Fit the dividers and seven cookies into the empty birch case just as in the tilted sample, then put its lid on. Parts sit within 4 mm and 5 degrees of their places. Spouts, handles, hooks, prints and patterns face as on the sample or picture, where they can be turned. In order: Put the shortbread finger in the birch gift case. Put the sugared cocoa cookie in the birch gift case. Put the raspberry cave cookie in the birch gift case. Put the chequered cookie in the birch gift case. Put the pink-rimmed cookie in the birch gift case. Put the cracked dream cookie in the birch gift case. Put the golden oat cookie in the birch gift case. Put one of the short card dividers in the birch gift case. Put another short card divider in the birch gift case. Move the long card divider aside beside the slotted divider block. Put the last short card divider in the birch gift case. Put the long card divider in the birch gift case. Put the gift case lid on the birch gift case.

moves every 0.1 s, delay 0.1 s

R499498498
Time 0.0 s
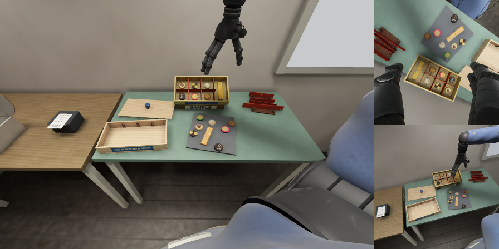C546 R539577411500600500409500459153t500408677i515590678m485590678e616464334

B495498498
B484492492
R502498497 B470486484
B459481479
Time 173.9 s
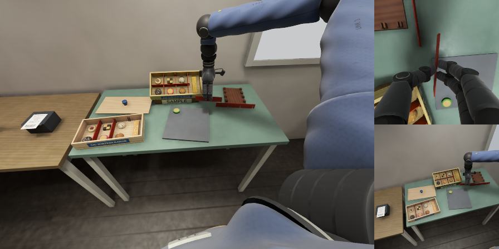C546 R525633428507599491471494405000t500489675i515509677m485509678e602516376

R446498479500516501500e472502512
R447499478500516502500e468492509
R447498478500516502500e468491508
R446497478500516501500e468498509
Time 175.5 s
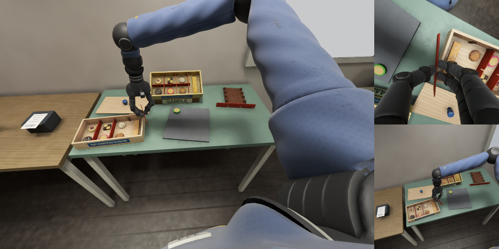C546 R435633393495600493406493466000t500489675i515509677m485509678e541519388

R454503480501514501500e462511499
R465506485501511501500e470511499
R477506490501507501500
R489504495500504501500
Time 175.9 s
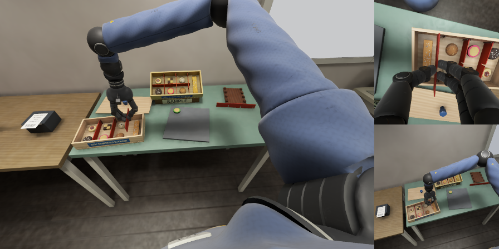C546 R418635387494600495402493484000t500489675i515509677m485509678e528522388

hold
hold
hold
R500502498500499501500
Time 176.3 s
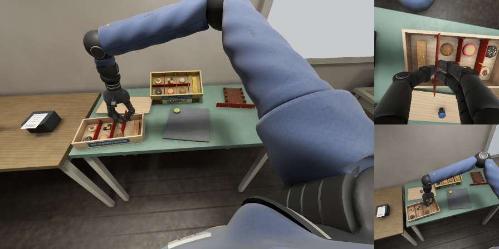C546 R417636386493600495401492486000t500489675i515509677m485509678e527523388

R500505497499499502500
R501506498499499502500
R500504500
R500502500
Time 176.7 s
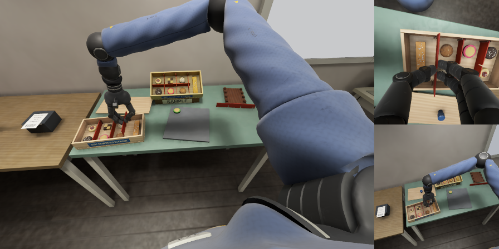C546 R417638386491599494402490485000t500489675i515509677m485509678e529525389

R499501500
R499501500
R500502500
R500503500501500500500
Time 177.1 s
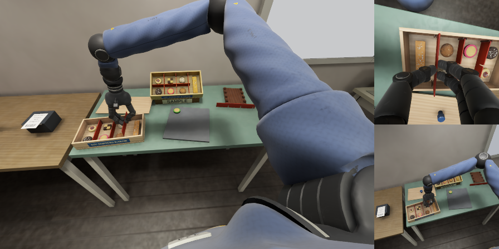C546 R416639386491599494402490485000t500489675i515509677m485509678e529526389

R500504500
hold
hold
hold
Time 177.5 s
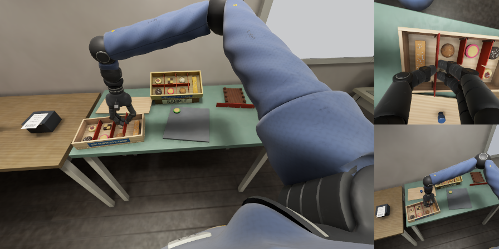C546 R417641387491599494402490485000t500489675i515509677m485509678e529526389

R500498498
R500499498
R500503498502500500500
R500507498503500501500
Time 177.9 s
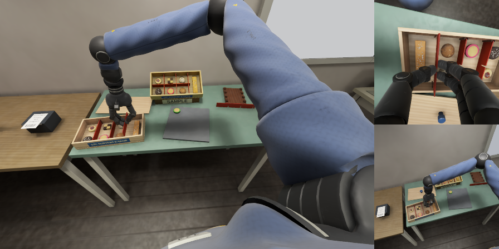C546 R417641386491599495402490485000t500489675i515509677m485509678e529527389

R500510498503500501500
R500510498t500512495m500489495
R499511498501500500500
R499511499501500500500
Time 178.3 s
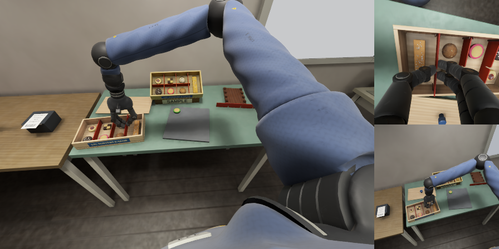C546 R417646386490599498402490485000t500489676i515509677m485509678e529529390

R500510499e498506501
R500508498e497503500
Re498503500
hold
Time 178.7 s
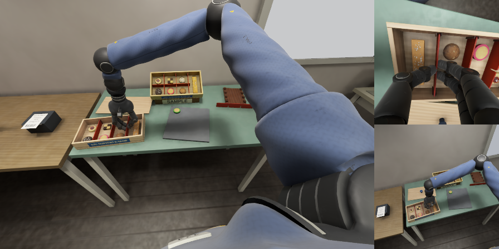C546 R417650386490600498402490484000t500489676i515509677m485509678e528530390

hold
R500499499
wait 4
R499499499
hold
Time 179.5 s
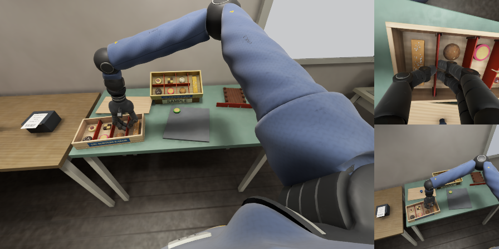C546 R417650386490599498402490485000t500489676i515509677m485509678e528531390

R500499499
R500499499
Rt500506498i500495498m500495498
Rt500499500i500499500m500499500
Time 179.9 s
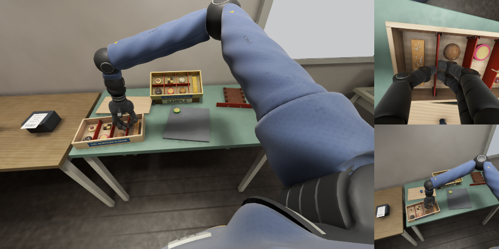C546 R417650386490599498402490485000t500489676i515509677m485509678e528531390

Rt500499500i500502500m500502500
Rt500497500i500503500m500503500
Rt500497500i500504500m500504500
Rt500496500i500504500m500504500
Ri500504500m500505500
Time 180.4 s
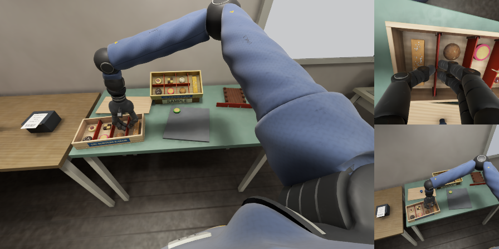C546 R417650386490599498402490485006t500484676i515513678m485513678e528531390

Ri500503500
Rt500499500
Rt500499500i500502500
R500493499
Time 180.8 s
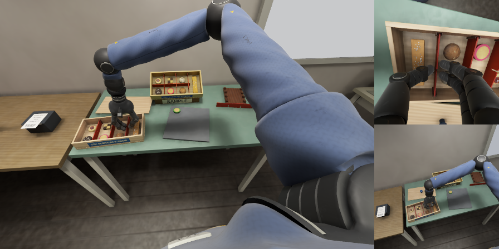C546 R417650386490599498402490485011t500483676i515516678m485516678e528531390

R499484499
R503473500
R511463503
R525466507500498500500e528480499
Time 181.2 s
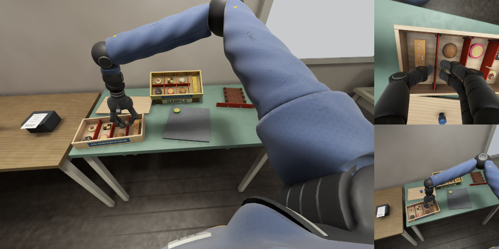C546 R419640387490599499402490485012t500482676i515517678m485517678e532525389

R540482511500493500500e539487501
R552495515500490499500e547495502
R555500517500488499500e549499501
R554500517500487499500e549499499
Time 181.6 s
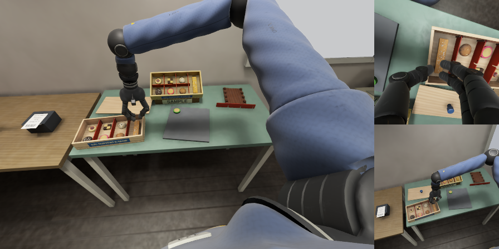C546 R438636393490599498404490472013t500482676i515517678m485517678e551521389

R553499516500487499500e548498497
R554499514500487499500e547500496
R554499515500487499500e546500494
R554499516500487499500e545499492
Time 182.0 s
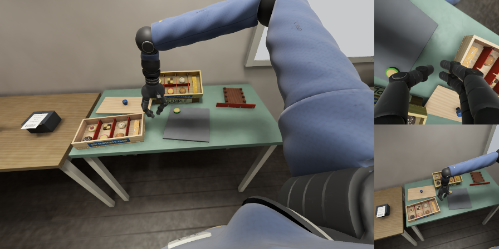C546 R461636400491600496412490454013t500482676i515517678m485517678e572520387

R554500517500487499500e543500491
R554499516500487499500e542501490
R553499515500488499500e541502489
R554499515500487499500e540502488
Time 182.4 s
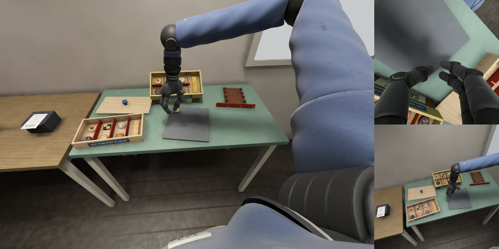C546 R484637407492600495422490439013t500482676i515517678m485517678e590520382

R554498516500487499500e538502487
R554499516500487499500e537502486
R553499516501487499500
R554498516501487499500
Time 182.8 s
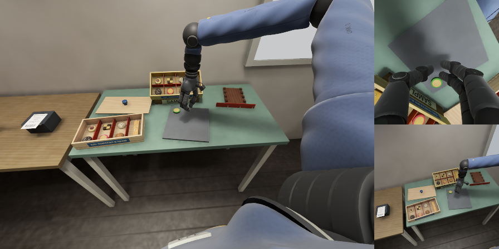C546 R507637414493600494435491424013t500482676i515517678m485517678e607520376

R554499515500488498500e530504486
R553499516500488499500e529503485
R553499516501487499500e527503485
R554499516501487499500e528505484
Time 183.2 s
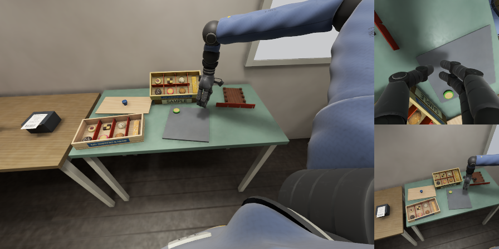C546 R530637421495600493450491414013t500482676i515517678m485517678e621522369

R554498515501487499500e525505485
R554499515501487499500
R554499516501487499500
R554499516500487499500e518505488
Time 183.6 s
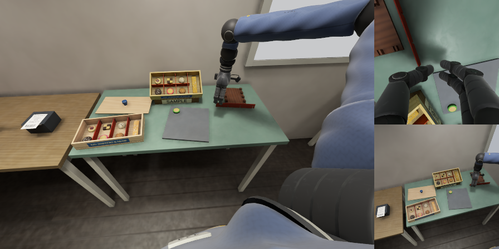C546 R553638428496600493467492406013t500482676i515517678m485517678e632524361

R553498516500487499500
R551501515501487499500
R549505514501488499500
R542508512501490498500e508506495
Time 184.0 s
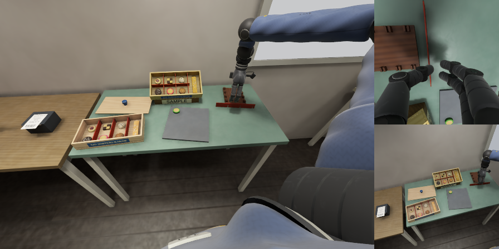C546 R575639435498600493485492401013t500482676i515517678m485517678e639527356

R529508508501493499500e503503498
R515505505501496499500e500501500
R506501501e499504502
R500498499e498503503
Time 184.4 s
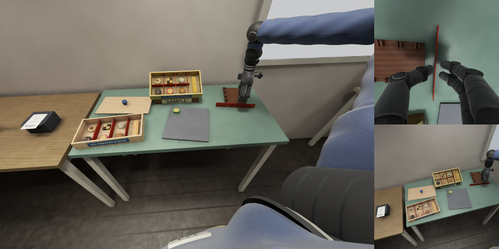C546 R583642437499600493492493401013t500482676i515517678m485517678e641528355

Re498501502
hold
hold
R491504499
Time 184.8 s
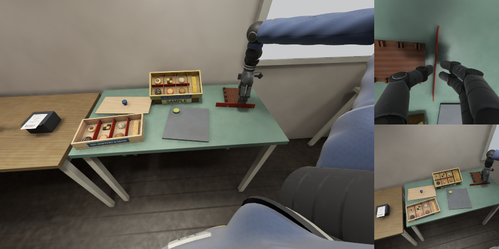C546 R583642437499600493492493401013t500482676i515517678m485517678e641528355

R483511499
R483517500
R489518500
R496516498
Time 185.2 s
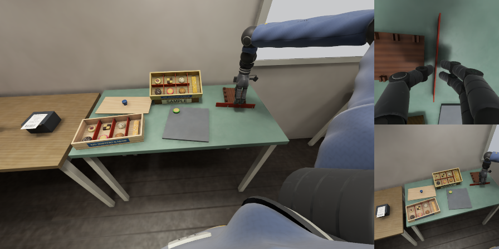C546 R578649438500600493492493401013t500482676i515517678m485517678e637529358

R499512498
R500506498
hold
hold
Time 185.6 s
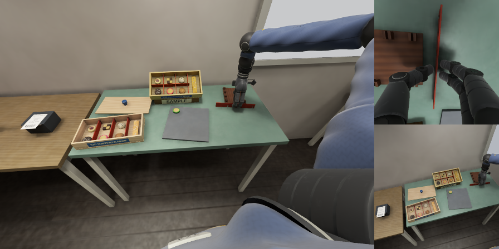C546 R577652438499600493492493401013t500482676i515517678m485517678e637531359

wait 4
R499497499
hold
hold
hold
Rt500504500i500496500m500495500
hold
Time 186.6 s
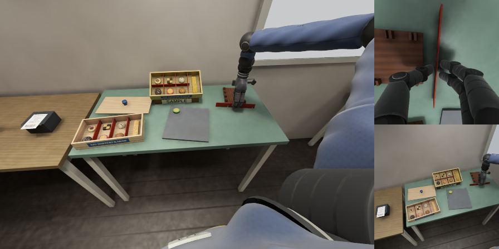C546 R577652438499600493492493401012t500482676i515517678m485517678e637531359

hold
Rt500504500i500496500m500495500
Rt500504500i500496500m500495500
Ri500496500m500495500
